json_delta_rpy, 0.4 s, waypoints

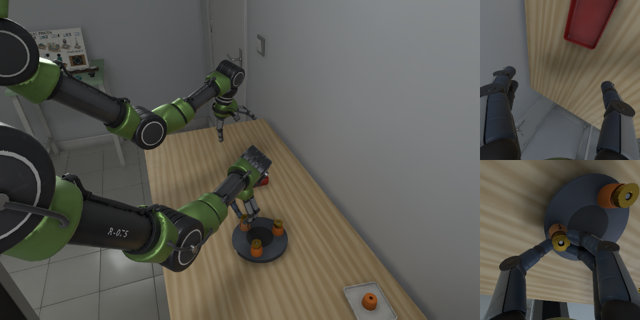R 548 125 66, 5 -12 -99, 34 -93 13, 16, tips 0 -17 143, 12 17 146, -12 15 145. L 688 443 196, 45 16 -88, -89 4 -45, 126, tips 0 75 145, 12 -74 147, -12 -74 147. Base. Camera 204 -536 817, 37 73 -58, 89 -46 -2

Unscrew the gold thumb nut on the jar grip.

{"right": {"position": {"x": 0.3, "y": 0.0, "z": 1.1}, "rotation": {"roll": -0.1, "pitch": 0.1, "yaw": 62.1}, "grip": 0.01, "thumb": {"thumb_x": 0.0, "thumb_y": 28.0, "thumb_z": -14.0}, "index": {"index_x": 0.0, "index_y": -27.0, "index_z": -12.0}, "middle": {"middle_x": 0.0, "middle_y": -20.9, "middle_z": -9.5}}, "left": {"position": {"x": -0.1, "y": -0.1, "z": 0.0}, "rotation": {"roll": 0.1, "pitch": 0.0, "yaw": 0.0}}, "base": {"forward": -0.1, "left": 0.0, "turn_left": 0.0}}
